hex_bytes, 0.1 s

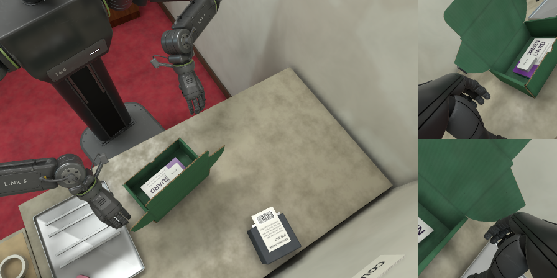R -240 822 129, 3 100 -4, 71 -5 -70, 57, tips 13 5 104, 17 74 106, 3 75 105, -11 75 102, -23 77 91. L -45 777 467, 0 100 0, -42 0 91, 60, tips 13 -3 105, 18 -76 106, 3 -76 105, -11 -76 102, -23 -75 91. Base. Camera 950, 2 92 40, 100 -3 0

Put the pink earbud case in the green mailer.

6CE8318328098017624BF800800800800800800800800800800800800800800800800800800800800800406800800800800800800800800800800800800800800800800800800
